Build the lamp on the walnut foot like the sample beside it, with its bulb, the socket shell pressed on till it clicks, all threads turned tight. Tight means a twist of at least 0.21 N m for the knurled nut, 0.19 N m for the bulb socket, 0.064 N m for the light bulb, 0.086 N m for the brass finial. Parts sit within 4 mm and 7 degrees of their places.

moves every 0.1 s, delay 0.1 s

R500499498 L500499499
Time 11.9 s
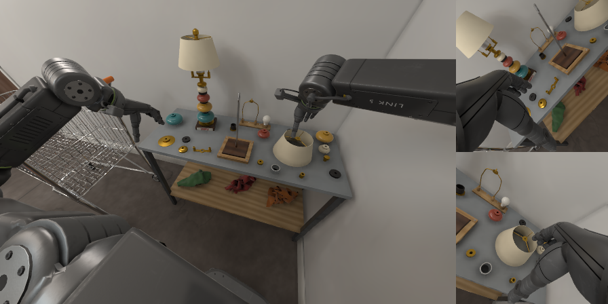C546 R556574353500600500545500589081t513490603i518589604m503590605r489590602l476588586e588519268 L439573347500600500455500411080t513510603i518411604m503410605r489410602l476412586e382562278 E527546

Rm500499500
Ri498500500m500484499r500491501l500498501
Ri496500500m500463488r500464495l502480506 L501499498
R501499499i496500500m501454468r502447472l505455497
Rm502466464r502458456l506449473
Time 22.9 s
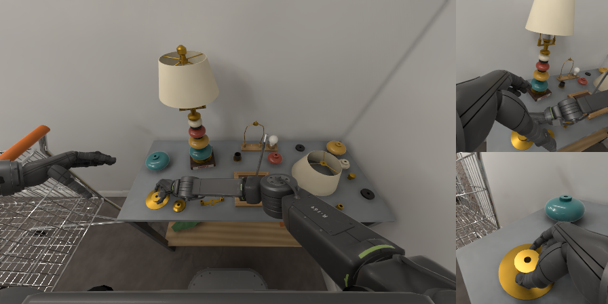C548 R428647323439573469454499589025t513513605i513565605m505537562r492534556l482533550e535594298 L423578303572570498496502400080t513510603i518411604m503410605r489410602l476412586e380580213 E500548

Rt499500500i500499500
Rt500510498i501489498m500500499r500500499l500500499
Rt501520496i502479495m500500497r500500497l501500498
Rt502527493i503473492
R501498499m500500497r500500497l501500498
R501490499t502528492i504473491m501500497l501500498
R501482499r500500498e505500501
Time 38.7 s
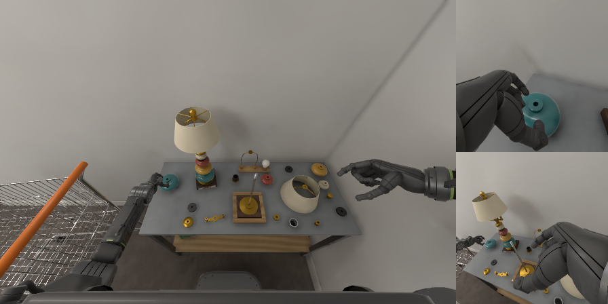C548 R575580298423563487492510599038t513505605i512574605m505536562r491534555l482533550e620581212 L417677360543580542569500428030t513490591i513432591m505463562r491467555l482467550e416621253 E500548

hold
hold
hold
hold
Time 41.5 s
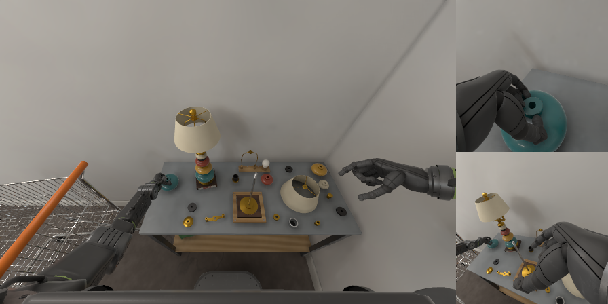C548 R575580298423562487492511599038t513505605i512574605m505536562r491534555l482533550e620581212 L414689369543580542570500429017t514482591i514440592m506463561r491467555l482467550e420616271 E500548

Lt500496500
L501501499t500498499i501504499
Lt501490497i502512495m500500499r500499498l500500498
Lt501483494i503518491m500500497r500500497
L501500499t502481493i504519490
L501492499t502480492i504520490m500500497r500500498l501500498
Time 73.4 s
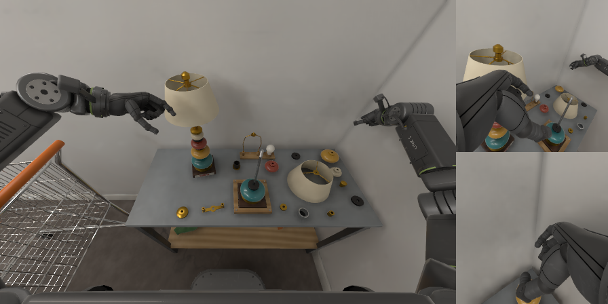C548 R639598384467580550583500555030t513510591i513569592m505536563r491534556l482533551e614574277 L460558331574561472459508409039t513496605i512426605m506464562r492466555l482467550e377562265 E500548

R500531499e499532501 L499532499e501533501
R499531499e499532501 L499531499e501533501
R499531499e499532501 L499531498e501533501
R499531499e499532501 L500531498e501532501
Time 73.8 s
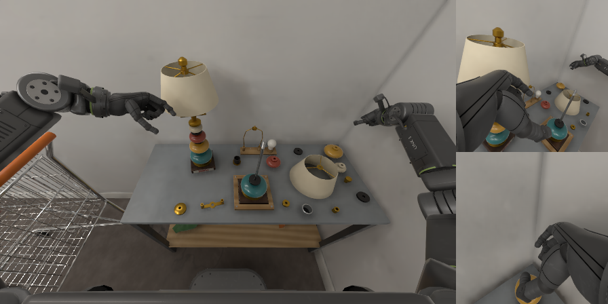C548 R639598385467580550583500555030t513510591i513569592m505536563r491534556l482533551e614576277 L460558331574561472459508409039t513496605i512426605m506464562r492466555l482467550e377563265 E500548

R500530499e499532501 L500531498e501532502
R500529498e499532501 L500530499e501532502
R500530498e499532501 L499531499e501532502
R499531499e499532501 L499531499e501532501
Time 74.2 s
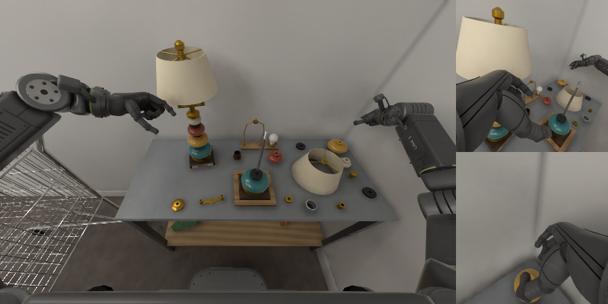C548 R639598385467580550583500555030t513510591i513569592m505536563r491534556l482533551e614574277 L460558331574561472459508409039t513496605i512426605m506464562r492466555l482467550e377562265 E500548

R499531499e499532501 L499532499e501532501
R499530499e499532501 L500531499e501532502
R500530499e499532501 L500531499e501532502
R500531499e499532501 L500531499e501533502
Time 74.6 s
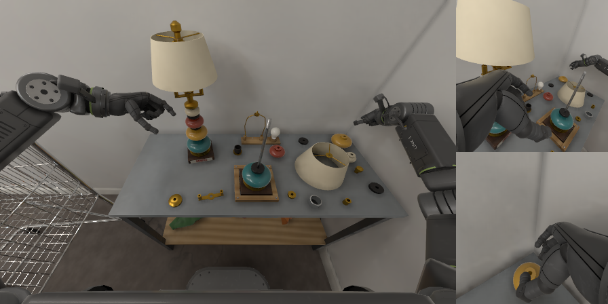C548 R639598385467580550583500555030t513510591i513569592m505536563r491534556l482533551e614576277 L460558331574561472459508409039t513496605i512426605m506464562r492466555l482467550e377563265 E500548

R500531499e499532501 L500531499e501533501
R499530499e499532501 L499530499e501532502
R499527499e499531501 L499527499e501531502
R499522499e499528502 L499523499e501529503
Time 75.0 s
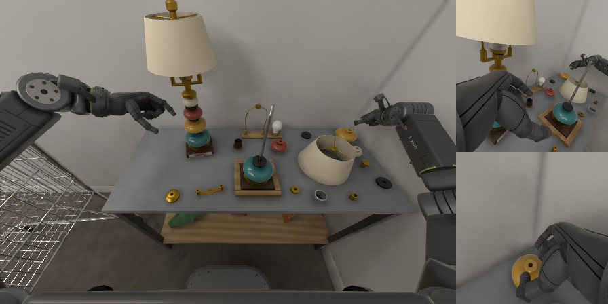C548 R639598385467580550583500555030t513510591i513569592m505536563r491534556l482533551e614576277 L460558331574561472459508409039t513496605i512426605m506464562r492466555l482467550e377563265 E500548

R500517499e499522502 L500518499e502523502
R500511499e499515501 L500513499e502516501
R500506499
hold
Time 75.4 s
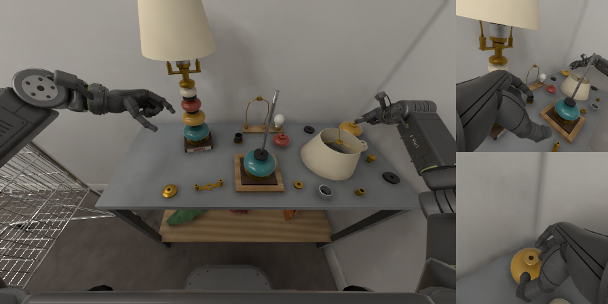C548 R639596385467580550583500555030t513510591i513569592m505536563r491534556l482533551e614574277 L460556331575561473460508409039t513496605i512426605m506464562r492466555l482467550e377562266 E500548

hold
hold
R506508509
R513516517
R515524521501501500500
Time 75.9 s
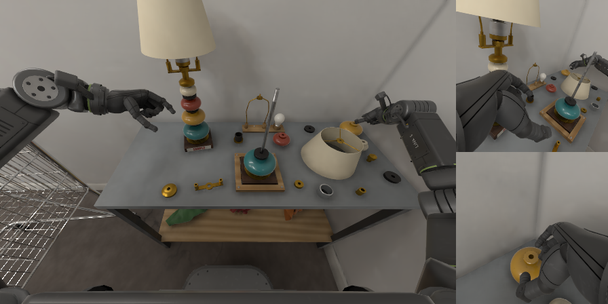C548 R640597386467580550583500555030t513510591i513569592m505536563r491534556l482533551e612574281 L460557331574561473459509409039t513496605i512426605m506464562r492466555l482467550e377562266 E500548

R513528518
R508528511
R504526505
R501518502
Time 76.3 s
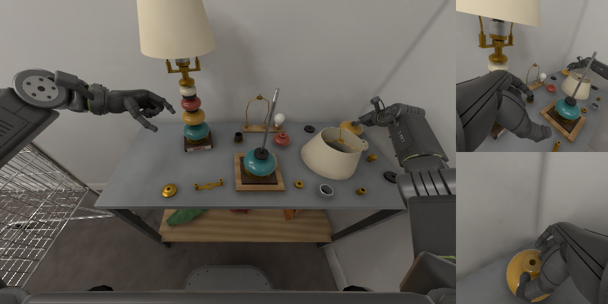C548 R644606391466579551584500555030t513510591i513569592m505536563r491534556l482533551e605572289 L460557331574561472459508409039t513496605i512426605m506464562r492466555l482467550e377562265 E500548

hold
hold
Rt500502500i500497500m500500501 L500500499
Rt501505500i501495500
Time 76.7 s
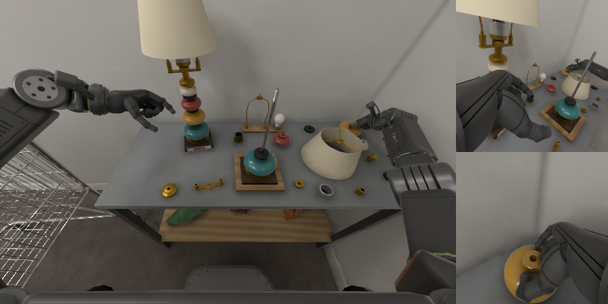C548 R644609392467579551584499555029t513510591i513568592m505536561r491534556l482533551e604572291 L460557331575561473459509409039t513496605i512426605m506464562r492466555l482467550e377562266 E500548

Ri501495500
Rt501505500i501495500
Ri500495500
Ri500495500
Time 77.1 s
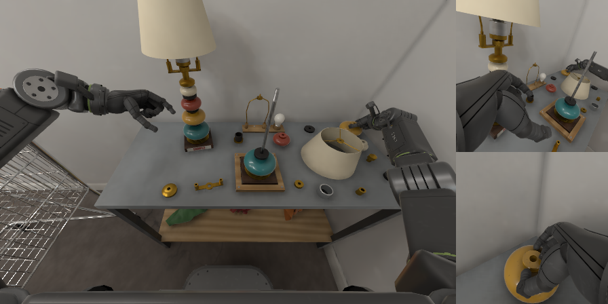C548 R644609392467580551584499555021t514516591i514562592m505536561r491534556l482533551e603572291 L460557331575561473459509409039t513496605i512426605m506464562r492466555l482467550e377562266 E500548

Rt500501500i501495500
Rt500502500i501495500
Rt500501499i501497499m500500501r500500499l500500499
Rt500508498i501491496m500500499r500500498l500500498
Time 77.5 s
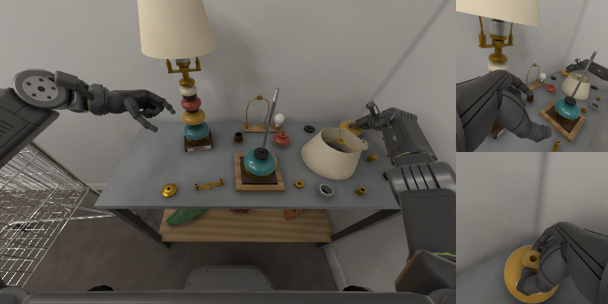C548 R644609392467580551584499555017t514517591i514558592m505536561r491534556l482533551e603572291 L460557331575561473459509409039t513496605i512426605m506464562r492466555l482467550e377562266 E500548

Rt501514495i502486492m500500497r500500497
R499502498500500500500t501516495i502485493l501500498
R499500498t501518494i503483492m500500497r500500498l501500498
R499492498r500500498
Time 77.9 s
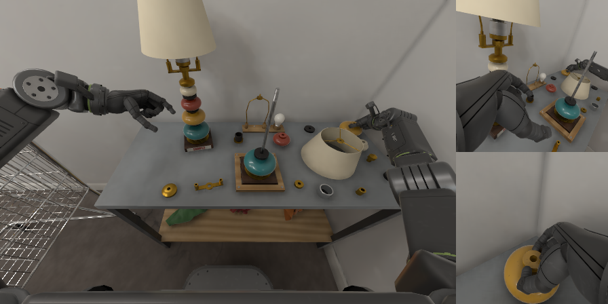C548 R644609392467580551584499555016t514518591i514557591m505536558r491534553l482533548e604572290 L460557331575561472459509409039t513496605i512426605m506464562r492466555l482467550e377562266 E500548

R500484498m500500497r500500498l500500498
R500477499t501515494i503484493r500500498
R499476498t501510496i502489495m500500498r500500498l500500498
R499481498t501507497i502491496m500501498r500500498
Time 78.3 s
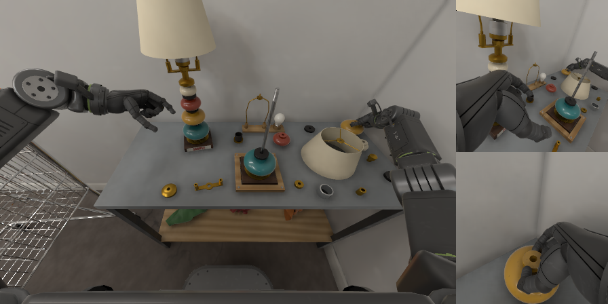C548 R644605392467580551584500555016t514518591i514557592m505537555r492534551l482533546e605571289 L460557331574561472459508409039t513496605i512426605m506464562r492466555l482467550e377562265 E500548

Rt501509496i502489495r500501498l500501498
Rt500511496i502488494r500501498
Rt500513495i502486493
Rt500514494i503484492r500501499l500501499
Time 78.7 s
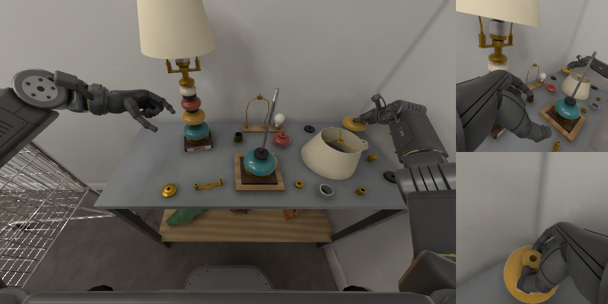C548 R644602392467580551584500555016t514519591i514557592m505538553r492535548l482534544e606570289 L460557331574561472459508409039t513496605i512426605m506464562r492466555l482467550e377562265 E500548

Rt501516493i503483491
Rt501517493r500501499
Ri504482491
R493492496500499500500
R481481491500497500500
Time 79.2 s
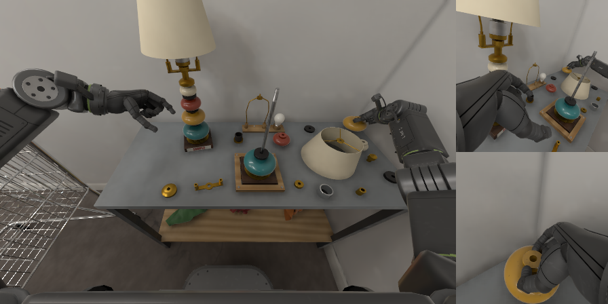C548 R644602392467580551584500555015t514519591i520557592m505538553r492536547l482535543e606570288 L460557331574561472459508409039t513496605i512426605m506464562r492466555l482467550e377562265 E500548

R468469484501495500500
R456459479501493501500t506515494i493484490
R449454475501491501500t503511496i496493497
R445452474501490501500t502507499i499495501e519498474
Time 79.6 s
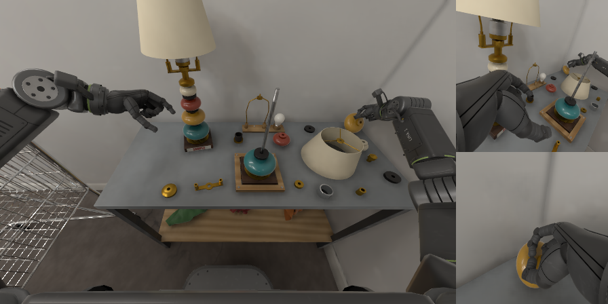C548 R632591387464579550580499559000t515533586i517543586m505538553r492536547l482535543e613572279 L460557331574561472459509409039t513496605i512426605m506464562r492466555l482467550e377562266 E500548

R446452474501489501500t499494505i498502506m500499509r500498509l501498507
R460464480t500497503i500500504
R476478488500494501500t500501502i500500502
Rt500504501r500500502
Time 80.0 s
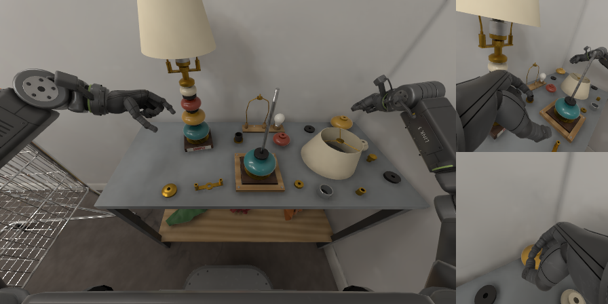C548 R619579381460579547575499566000t515530590i516543591m506536561r492534555l482533549e618571273 L460557331574561472459509409039t513496605i512426605m506464562r492466555l482467550e377562266 E500548

R497497498t500505500i500499500
Rt500505500
Rt501503498i501496498m500500499r500500499l500500499
R499502502t500501499i500498499r500500498
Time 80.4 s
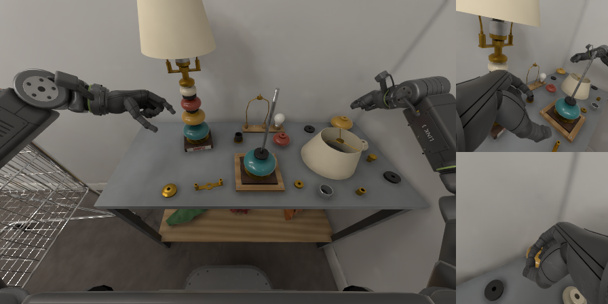C548 R618578380459578546574499567000t514534591i516543592m505536562r492534556l482533550e618571273 L460557331574561472459508409039t513496605i512426605m506464562r492466555l482467550e377562266 E500548

R498513513500501500500t499493501i499506500r500500499
R497527523500502499500t498484502i498518501m500500501l500500501
R495542530498503498500t499478500i497524500r500500501
R495549531497504498500t498483499
